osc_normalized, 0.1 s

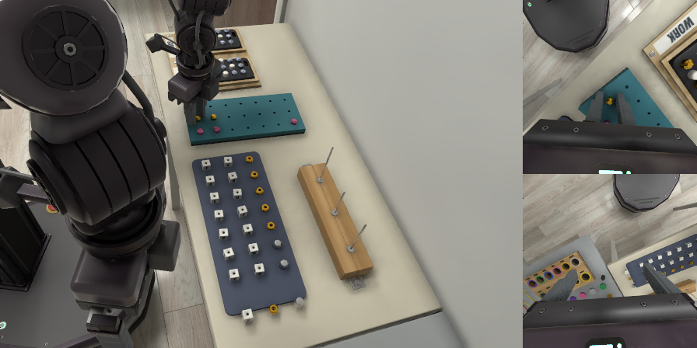R 405 -326 258, 0 0 -100, 0 100 0, 110. L 384 134 28, 0 0 -100, 44 90 0, 21. Base. Camera 496 -490 693, 4 60 -80, 99 8 12

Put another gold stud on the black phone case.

[0.000, 0.000, 0.000, 0.000, 0.000, 0.000, -1.00, 0.000, 0.000, 0.000, 0.000, 0.000, 0.000, 0.99, 0.000, 0.000, 0.000]
